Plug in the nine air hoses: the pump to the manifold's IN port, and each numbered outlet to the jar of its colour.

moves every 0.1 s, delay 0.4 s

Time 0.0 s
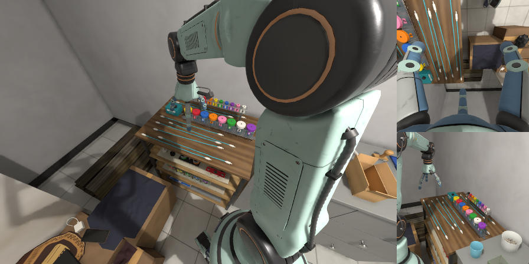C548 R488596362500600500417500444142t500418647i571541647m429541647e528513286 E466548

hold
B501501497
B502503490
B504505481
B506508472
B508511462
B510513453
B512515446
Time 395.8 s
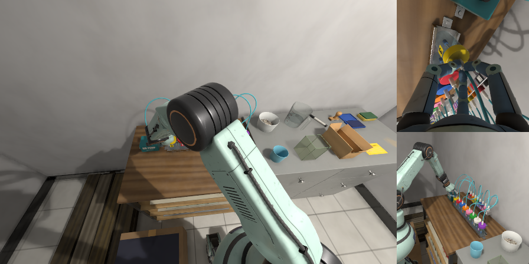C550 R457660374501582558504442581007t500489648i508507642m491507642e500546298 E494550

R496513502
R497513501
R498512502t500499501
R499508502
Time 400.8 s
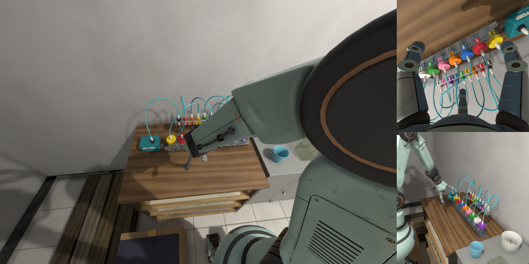C550 R494637342491585551438455564142t500418646i571541647m429541647e534514270 E494550

done
